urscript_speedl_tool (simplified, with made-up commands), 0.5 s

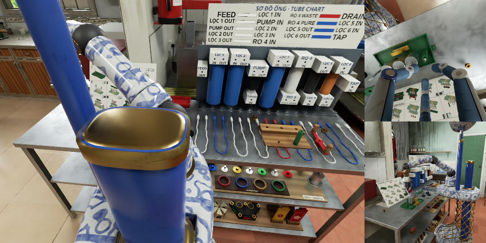R -503 449 807, -1 100 -1, -56 0 83, 32, tips 0 -24 147, 21 12 147, -21 12 147. Base. Camera 649, 0 59 80, 100 0 0

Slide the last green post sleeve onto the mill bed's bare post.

speedl(in_tool([0.000, 0.000, 0.000, 0.00, 0.00, 0.00]), a=5)
rq_move(198)
set_thumb([0.000, 0.000, 0.000])
set_index([0.000, 0.000, 0.000])
set_middle([0.000, 0.000, 0.000])
set_base([0.000, -0.126, 0.000])
